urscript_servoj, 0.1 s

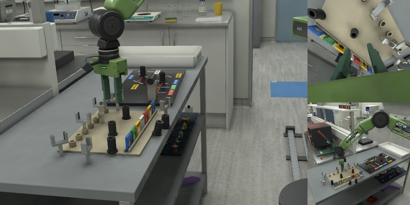R joints -14 63 72 0 46 -18, 1026 241 116, 0 0 -100, 54 -84 0, 45. Torso joints 849. Base. Camera 1196 1563 546, -21 -92 -32, -97 24 -6
servoj([-0.2452, 1.0931, 1.2494, -0.0031, 0.8011, -0.3226])
rq_move(145)
set_torso([0.849])
set_base([0.000, 0.000, 0.0000])

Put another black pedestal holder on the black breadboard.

servoj([-0.2608, 1.1401, 1.1913, -0.0005, 0.8064, -0.3086])
set_base([0.000, 0.000, -0.0004])
